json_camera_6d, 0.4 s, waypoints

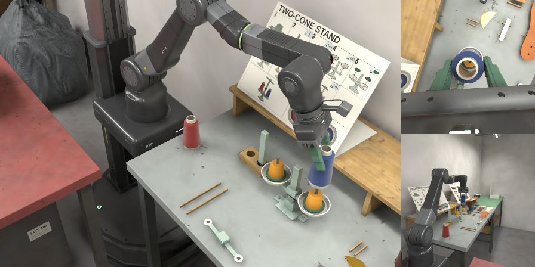R 296 60 1187, 36 81 47, -46 59 -66, 48. Base. Camera 1888, -1 -75 -66
{"arm": {"position": [0.296, 0.060, 1.187], "rotation": [0.811, -0.020, -0.584, -0.462, 0.589, -0.663], "gripper": 0.048}, "base": [0.000, 0.000, 0.000]}

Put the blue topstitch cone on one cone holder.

{"arm": {"position": [0.297, 0.065, 1.191], "rotation": [0.811, -0.025, -0.585, -0.461, 0.588, -0.664], "gripper": 0.038}, "base": [0.000, 0.000, 0.000]}
